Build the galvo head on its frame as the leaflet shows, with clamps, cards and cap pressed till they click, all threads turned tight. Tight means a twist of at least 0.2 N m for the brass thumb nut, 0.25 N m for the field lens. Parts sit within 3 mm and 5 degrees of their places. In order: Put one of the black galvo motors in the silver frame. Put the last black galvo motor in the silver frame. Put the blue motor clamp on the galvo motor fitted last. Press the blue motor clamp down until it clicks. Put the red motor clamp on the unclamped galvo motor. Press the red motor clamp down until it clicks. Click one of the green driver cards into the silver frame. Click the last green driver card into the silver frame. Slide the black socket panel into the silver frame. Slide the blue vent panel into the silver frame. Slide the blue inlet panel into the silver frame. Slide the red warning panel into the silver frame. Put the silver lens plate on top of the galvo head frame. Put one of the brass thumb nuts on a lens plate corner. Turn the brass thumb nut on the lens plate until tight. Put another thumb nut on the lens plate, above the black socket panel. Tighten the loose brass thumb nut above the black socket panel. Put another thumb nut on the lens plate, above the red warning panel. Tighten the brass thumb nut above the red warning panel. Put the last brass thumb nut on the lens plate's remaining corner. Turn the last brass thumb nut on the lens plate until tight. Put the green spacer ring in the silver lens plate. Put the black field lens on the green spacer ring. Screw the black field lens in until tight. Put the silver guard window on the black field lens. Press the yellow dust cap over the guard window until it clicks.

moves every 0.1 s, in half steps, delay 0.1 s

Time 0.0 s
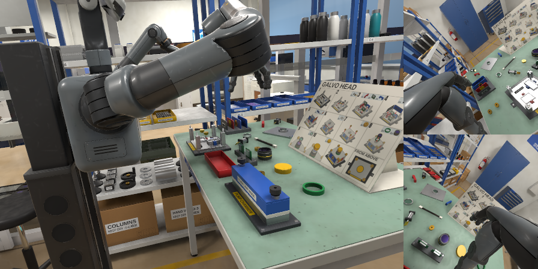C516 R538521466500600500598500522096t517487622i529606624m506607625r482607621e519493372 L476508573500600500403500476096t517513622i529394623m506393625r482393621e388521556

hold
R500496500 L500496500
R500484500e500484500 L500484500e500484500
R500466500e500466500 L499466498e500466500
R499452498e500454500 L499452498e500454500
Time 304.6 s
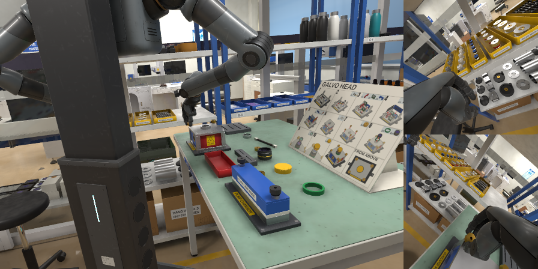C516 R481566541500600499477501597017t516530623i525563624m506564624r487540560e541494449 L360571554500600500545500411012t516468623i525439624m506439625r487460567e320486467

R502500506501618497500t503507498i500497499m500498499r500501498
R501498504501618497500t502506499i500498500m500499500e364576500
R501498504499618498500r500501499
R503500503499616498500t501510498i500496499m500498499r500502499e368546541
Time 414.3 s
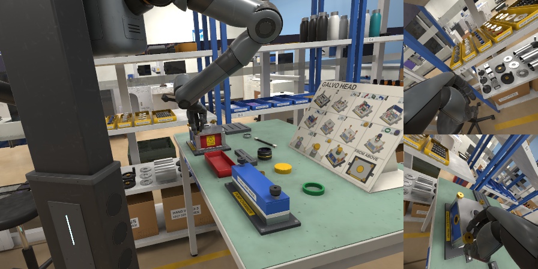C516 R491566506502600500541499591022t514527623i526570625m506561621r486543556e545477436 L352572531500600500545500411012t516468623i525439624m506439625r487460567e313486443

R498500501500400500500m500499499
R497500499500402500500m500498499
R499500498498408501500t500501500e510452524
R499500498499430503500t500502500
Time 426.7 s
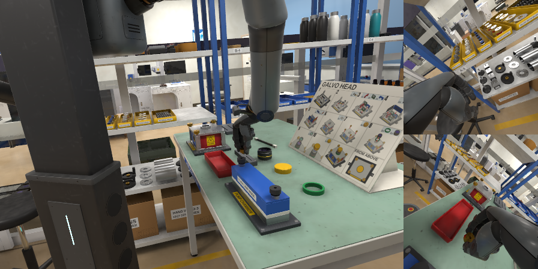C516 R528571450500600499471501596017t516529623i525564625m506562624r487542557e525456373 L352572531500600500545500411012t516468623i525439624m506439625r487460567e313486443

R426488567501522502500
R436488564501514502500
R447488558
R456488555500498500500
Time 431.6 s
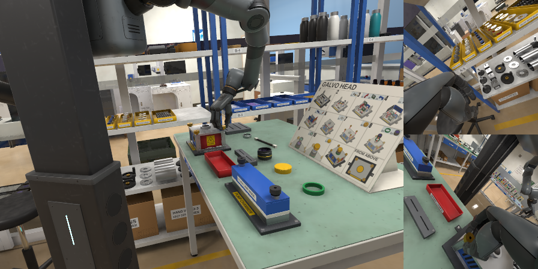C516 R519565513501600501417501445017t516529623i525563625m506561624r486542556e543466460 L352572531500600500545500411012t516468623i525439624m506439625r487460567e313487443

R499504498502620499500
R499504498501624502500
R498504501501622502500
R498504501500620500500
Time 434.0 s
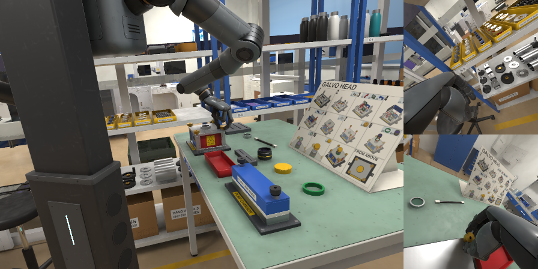C516 R519566513500600500589500455017t516529623i525563624m506561624r486542556e536488449 L352572531500600500545500411012t516468623i525439624m506439625r487460567e313486443

R500502500500494500500
R500502500500490500500t500499500i500502500m500502500
R501500502500478500500t500498500i500502500m500502500e512484498
R501498502500460500500t500497500i500502500m500503500
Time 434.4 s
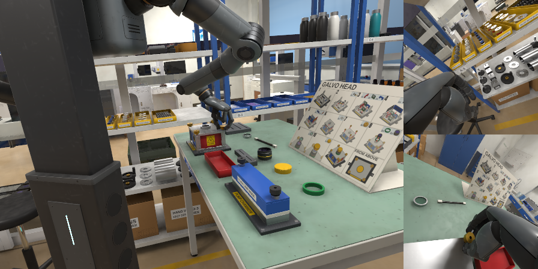C516 R519566513500600500592500461021t516527623i525565624m506563624r486542556e536488449 L352572531500600500545500411012t516468623i525439624m506439625r487460567e313486443

R500498500501430502500
R497500499501404502500t500499500
R499498498500392500500i500501500m500501500r500500501e538436461
R499498498500388500500i500501500m500502500r500499505
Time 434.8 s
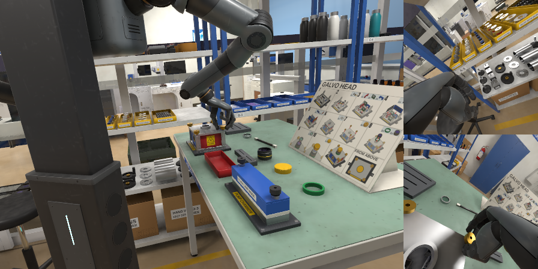C516 R519566513500600500600500506025t516525623i525567625m506566624r486542556e542481445 L352572531500600500545500411012t516468623i525439624m506439625r487460567e313487443

R500500500501388502500i500501500
R497500499501386502500t501500500i500501500r500499505e528426454
R499498498503386501500m500501500r500499505
R500498500501388502500r500499505
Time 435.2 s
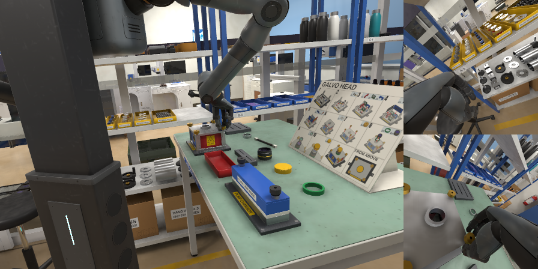C516 R519566513501600499562500578026t516525623i525568625m506568624r487541561e549466436 L352572531500600500545500411012t516468623i525439624m506439625r487460567e313486443

R501500497501386502500
R502500499501386502500
R501500497499386503500r500500501
R502498499499388503500
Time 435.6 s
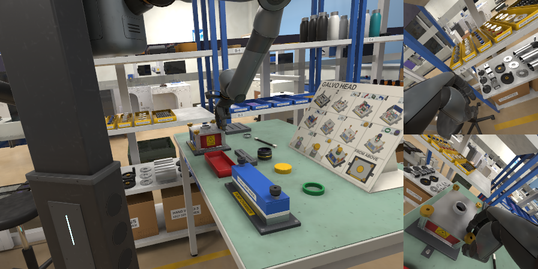C516 R519566512502600500484500599027t517525623i525568625m506568624r487540566e550457431 L352572531500600500545500411012t516468623i525439624m506439625r487460567e313486443

R502498499501388502500e496524528
R503498501501386502500
R503498501498386501500
R503498503498388501500
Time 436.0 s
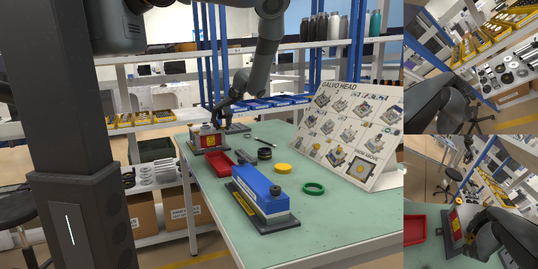C516 R519566512501600502411501545027t517525623i525568625m506568624r487540567e550460437 L352572531500600500545500411012t516468623i525439624m506439625r487460567e313486443

R501498504498386501500
R501498502498388501500
R501496504498390501500
R499498503499394498500
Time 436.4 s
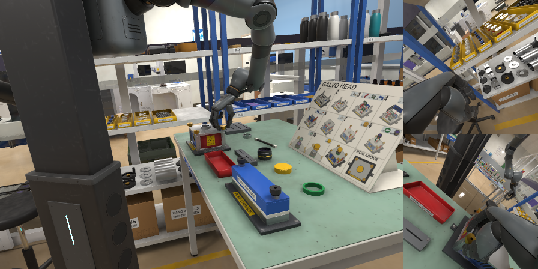C516 R519565512500600502407501464027t517525623i525568625m506568624r487540567e546465454 L352572531500600500545500411012t516468623i525439624m506439625r487460567e313486443

R499498503499416498500
R499498504498444501500
R501498502498472501500
R500500500
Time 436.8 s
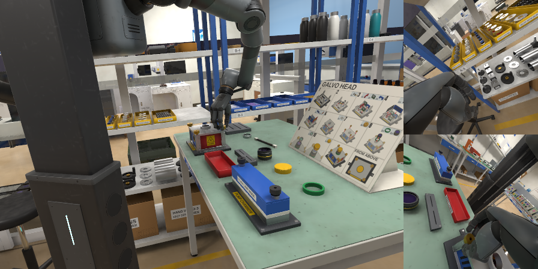C516 R519565512500600501439501421027t517525623i525568625m506568624r487540567e541466466 L352572531500600500545500411012t516468623i525439624m506439625r487460567e313486443

R500500500
hold
hold
hold
hold
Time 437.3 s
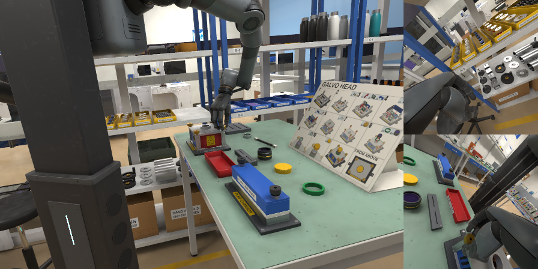C516 R519565512500600501440501420027t517525623i525568625m506568624r487540567e540466467 L352572531500600500545500411012t516468623i525439624m506439625r487460567e313486443

R498500501
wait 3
R500500500500504500500t500504501i500496500m500496501
R500500500500506500500
R500500500500506500500t500504500
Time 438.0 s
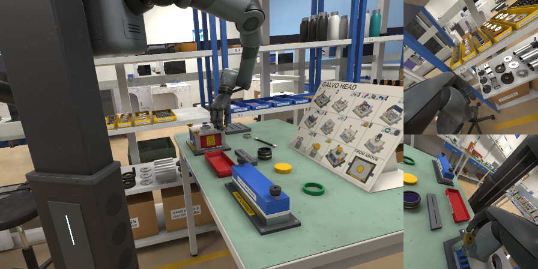C516 R519565513500600501439501421026t517525623i525568625m506568624r487540567e540466467 L352572531500600500545500411012t516468623i525439624m506439625r487460567e313486443

R500500500500510500500t501510497i500497499m500498498r500500499
R499500498500522500500t500503499i500499500m500499500r500500501
R497500499500540500500r500500501
R497500497500568500500t500506499i500498500m500497500r500500499
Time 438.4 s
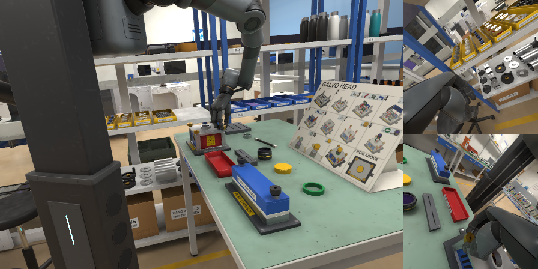C516 R519565513500600501432501427019t517528623i525564624m506565624r487540566e541466465 L352572531500600500545500411012t516468623i525439624m506439625r487460567e313486443

R497500497502592499500t502515496i500494498m500494497r500500497
R497500497502606499500t503520494i499491497m500492496e531486423
R497500497501610502500t503516496i499494498m500496498r500500497
R495498497501612502500t503513497i500495499m500498500r500500497
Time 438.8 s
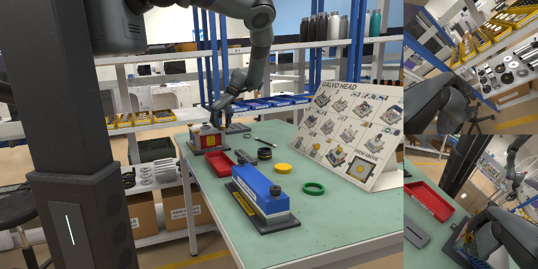C516 R519565513501600501402502481017t516529623i525563624m506561623r487540565e546465453 L353572531500600500545500411012t516468623i525439624m506439625r487460567e313486443

R496498499500612500500t503511497r500500497
R494498500500612500500t503510498i500496499m500498500r500500497
R494500500502612499500t503507498i500497499m500499499r500500497
R494500500502612499500t503505499i500498500m500500499
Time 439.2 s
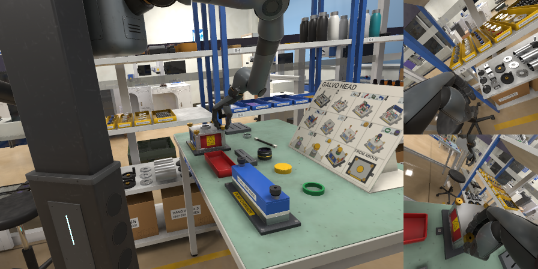C516 R519565513502600500419501558017t516529623i525564624m506562624r487540561e550460437 L353572531500600500545500411012t516468623i525439624m506439625r487460567e313486443

R494498502503612501500t503504499i500499500m500501500r500501498 L498500501
R493498504503612501500t503505499
R495498504502612499500t503506499i500498499m500499500r500501500
R497500503499610498500r500501500
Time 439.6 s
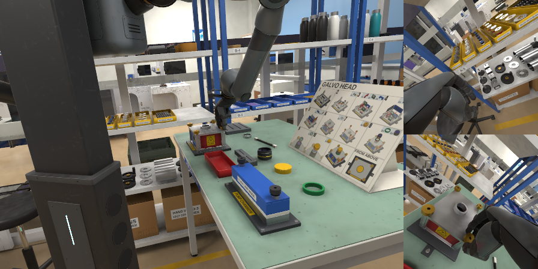C516 R519565513500600500479500598019t516528623i525564625m506563624r487541559e551455433 L352571531500600500545500411012t516468623i525439624m506439625r487460567e313486443

R497500503499612498500t503509498i500497499m500498499
R497500503499612498500t502510498m500497499r500501499
R499500503499612498500t502511497i500496499
R499500504499610498500t502511497m500496499r500501498e474566550
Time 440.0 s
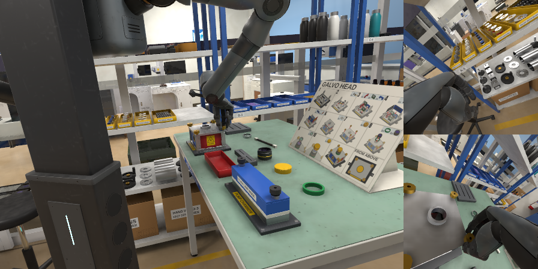C516 R519566513500600500557500582018t517528623i525564624m506563624r487542558e549464438 L352571531500600500545500411012t516468623i525439624m506439625r487460567e313486443

R499498504499604498500
R499498503499582498500t502510498
R499498503499554498500e481528527
R499498503499526498500
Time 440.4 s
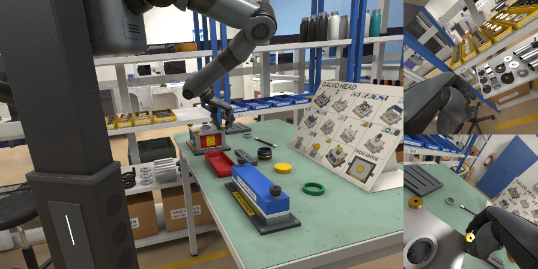C516 R519566513500600500599500513017t517530623i525564624m506563624r486543556e543476446 L352572531500600500545500411012t516468623i525439624m506439625r487460567e313486443

Rt502508498m500497499
R499500503500502500500t501505499i500497500m500498500
Rt501503500i500498500m500499500r500499502
Rr500499503
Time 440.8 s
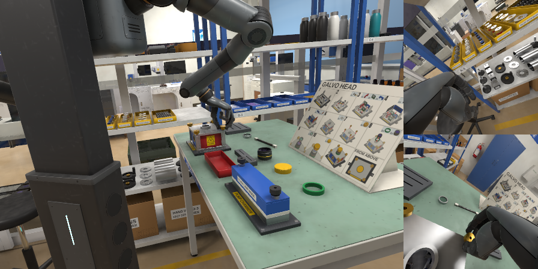C516 R519566513500600500600500501017t517530623i525564624m506564624r486543556e542478448 L352572531500600500545500411012t516468623i525439624m506439625r487460567e313486443

Rt501502499i500498499r500499502
R499500503500496500500t500501500i500499500m500499500r500500499
R499500503500490500500t500500499i500501500m500501500r500501498
R499500503500476500500t500499500r500501498
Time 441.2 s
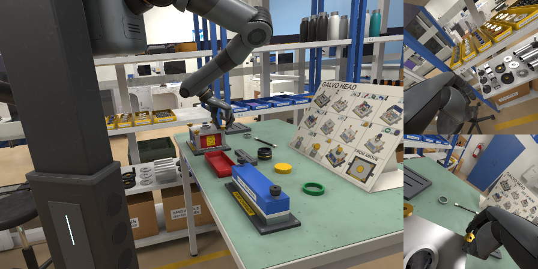C516 R519566513500600500600500502019t517529624i525564625m506564625r487542558e542478448 L352572531500600500545500411012t516468623i525439624m506439625r487460567e313486443

R499500503500458500500t500498500i500502500m500502500
R498500501500428500500t500497500i500503500m500502500
R499500498501402502500i500504500m500503500e527444460
R499500496501390502500t500498500r500500501
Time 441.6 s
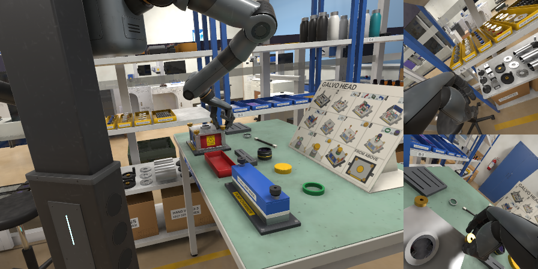C516 R519566514501600500594499533023t517527624i525567625m506567625r486543557e545473445 L352572531500600500545500411012t516468623i525439624m506439625r487460567e313486443

R499500496500384500500i500501500r500499505
R499500496500384500500m500500499e517436461
R499500496501384502500r500499505
R499500498501384502500r500499505
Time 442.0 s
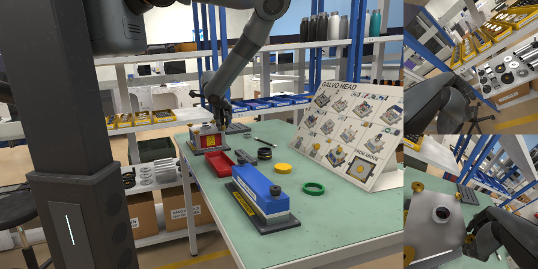C516 R518566513502600500539499592027t517525624i526569625m506569625r487542560e550460436 L352571531500600500545500411012t516468623i525439624m506439625r487460567e313486443

R501500496501384502500r500499504
R505500494498384501500r500499503
R505502494498386501500
R504500499499384503500
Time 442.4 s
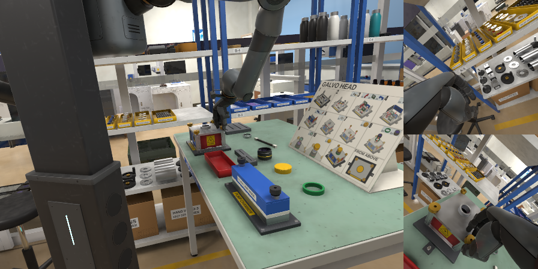C516 R518565513502600501456500590028t517524624i526569625m506569624r487541565e550457432 L352572531500600500545500411012t516468623i525439624m506439625r487460567e313486443

R504500499499384503500
R503498501498384501500r500500501
R503498501498384501500
R503498503498384501500
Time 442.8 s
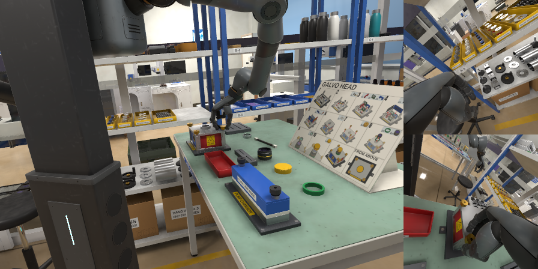C516 R518566512501600501403501526027t517525624i525569625m506569624r487541566e549463441 L352572531500600500545500411012t516468623i525439624m506439625r487460567e313486443

R501500504500386500500
R501500502500386500500
R501498502497390499500
R501498504497416499500
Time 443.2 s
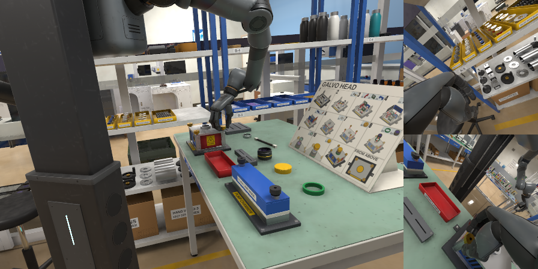C516 R519566512500600502411501453027t517525624i526569625m506569624r487541567e543467459 L352572531500600500545500411012t516468623i525439624m506439625r487460567e313486443

R499498504499442498500
R501500502500470500500
hold
hold
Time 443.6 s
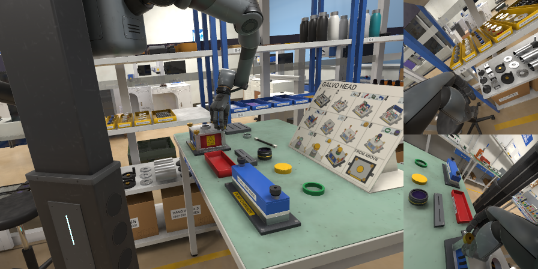C516 R519565513500600502450501413027t517525624i525569625m506569624r487541567e539467468 L352572531500600500545500411012t516468623i525439624m506439625r487460567e313486443

hold
R498500501499502498500t500503500i500496500m500498500
R498498501499506498500t500506499i500497499
R500498500500508500500t502523493i499489497m500490497r500500498
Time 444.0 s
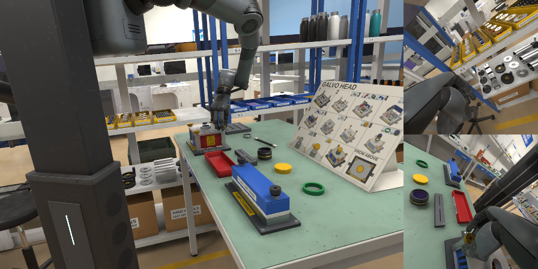C516 R519565513500600501450501413026t517525624i525568625m506568624r487541567e539467468 L352572531500600500545500411012t516468623i525439624m506439625r487460567e313486443

R500500500501510502500t499500500i500498500m500497500r500499500
R499500498500522500500t501515496i499493499m500494498r500500499
R499500496500538500500t503528489i499486495m500489495r500500497
R497500497500568500500t505534486i499484494m500486494e519498461
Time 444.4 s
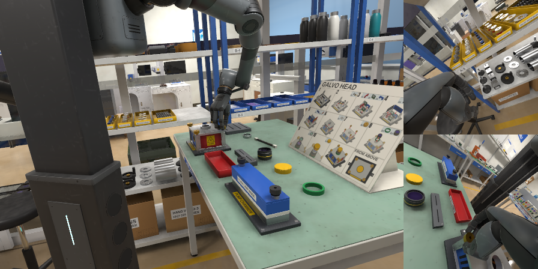C516 R519565513500600501442501419018t516529623i525564624m506564624r487540566e540467467 L352572531500600500545500411012t516468623i525439624m506439625r487460567e313486443

R495500497500594500500t504526490i499488496m500491496r500500497
R495500497501606502500t505525491m500491497r500500497
R495500497503612501500t504520494i499491498m500493498
R493500498500612500500t504515496i499493499m500495499r500500497
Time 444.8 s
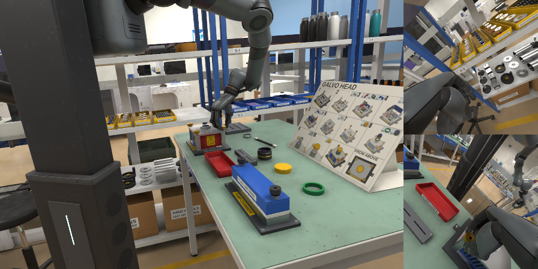C516 R519565513501600501405501467016t516531623i525563624m506563623r487540562e545466455 L353572531500600500545500411012t516468623i525439624m506439625r487460567e313486443

R494500500500612500500t503511497i500495499m500497499r500500497
R494502500501612502500t503508498i500497499m500499500
R494502500503614501500t503507498i500498499m500501500r500501498
R496502501502612499500t503505499i500499500
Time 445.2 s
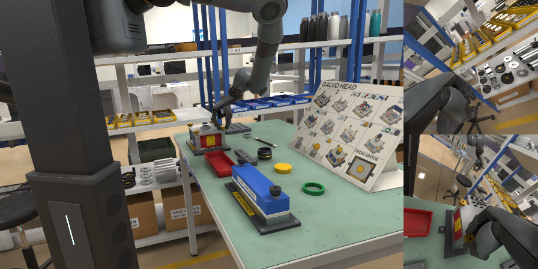C516 R519565512501600500412501547017t516529623i525562624m506563624r487540559e549462437 L352572531500600500545500411012t516468623i525439624m506439625r487460567e313486443

R494500502500612500500t503504499i500499500r500501500
R494500506503614501500t502507499m500499500r500501501e505466511
R496500508502612499500t501509498i500497499m500497499
R499500504500614500500t500511498i500497499m500497499r500501499
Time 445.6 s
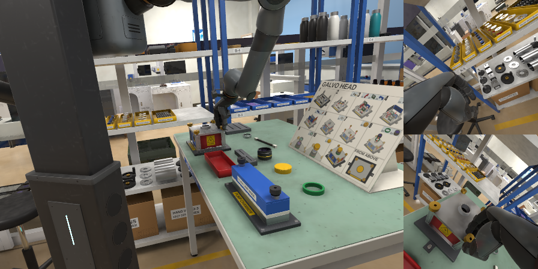C516 R518566513501600500475500597019t518527624i525562624m506565624r487542558e551456433 L352571531500600500545500411012t516468623i525439624m506439625r487460567e313486443

R501500502499612498500t500510498
R501500502499612498500t501509498i500499499e488548537
R501500502499612498500t501507499m500498500
R503500501499610498500t501505499i500499500m500498500
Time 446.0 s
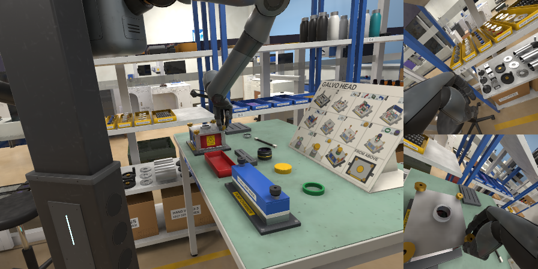C516 R518566513500600500554500584017t516529624i525561624m506565624r486543557e550461438 L352571531500600500545500411012t516468623i525439624m506439625r487460567e313486443

R503500501499606498500m500497499r500500501e476558549
R500500500497582499500i500499500m500498499
R500500500497554499500t501504499i500500499r500499502
R500500500499528498500t501502499i500501500m500498499r500499502
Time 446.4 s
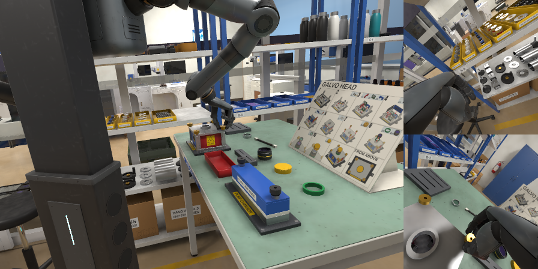C516 R519566513499600501595500532018t517529624i525562624m506566625r486543558e545472447 L352572531500600500545500411012t516468623i525439624m506439625r487460567e313487443

R499500498499510498500r500499503
Rt502504499i500498500m500496499
Rt501508498i500495499m500495498r500500501
Ri500496499r500500499
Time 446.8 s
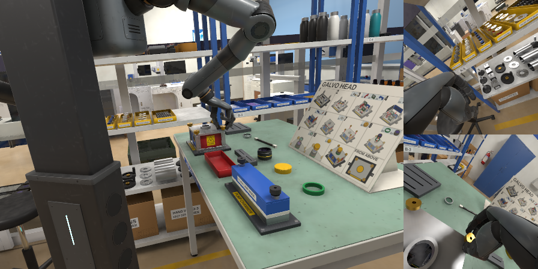C516 R519566513500600500599500514018t518529623i525563624m506565624r487541561e544474449 L352572531500600500545500411012t516468623i525439624m506439625r487460567e313486443

Rt500502500i500499500m500499500r500500499
Rt500499500i500502500m500501500
Rt500498500i500503500m500502500
Rt500497500i500503500m500503500
hold
Ri500502500r500500501
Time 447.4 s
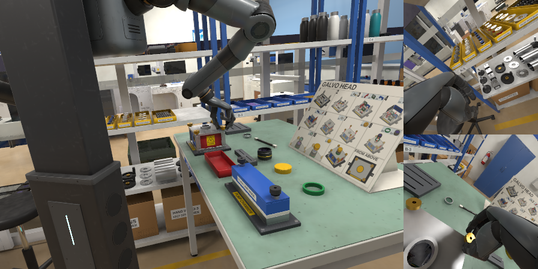C516 R519566513500600500599500515023t517527623i525566624m506568624r487541560e544474449 L352572531500600500545500411012t516468623i525439624m506439625r487460567e313486443

Ri500502500r500499504
Ri500502500r500499505
Rt500499500r500499505
hold
hold
